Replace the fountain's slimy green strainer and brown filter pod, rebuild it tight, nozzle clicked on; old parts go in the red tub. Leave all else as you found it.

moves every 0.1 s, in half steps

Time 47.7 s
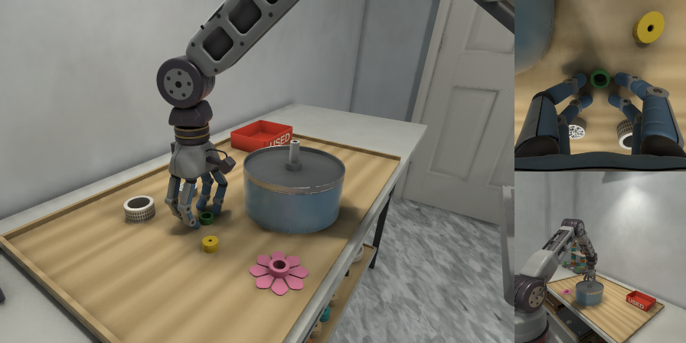C526 R470589377500600500444500417040t518473647i518529647m482521646r482478646e545470366

R500490500t500502500i500498500
R500476500i500499500m500501501r500499501
R500450500t500502500i500496500
R500428500t500503499i500496499m500497499r500504499
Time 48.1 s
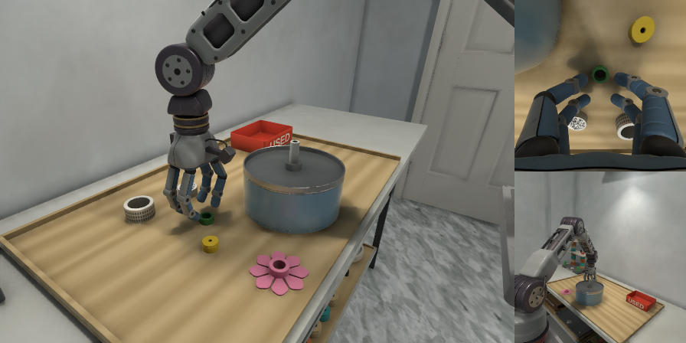C526 R470582377500600500444500417036t518475647i518527647m482524647r482476647e546467366

R504410502t500501500i500499500m500499500r500500499
R512408503i500498500
R531412509m500501500r500498500
R551420513i500498500m500501500
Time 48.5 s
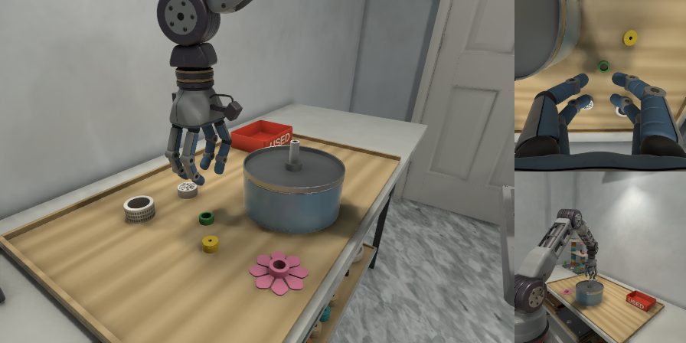C526 R474564378500600500444500417033t518476647i518525646m482523646r482476646e554458366

R572432519
R586442520
R595452523
R597454525
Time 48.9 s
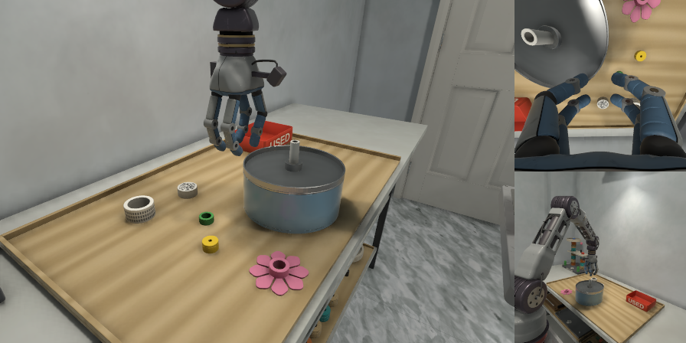C526 R492553382500600500444500417032t518476647i518524646m482524646r482476646e570444366

R597456525
R595456525
R586466520
R574476519
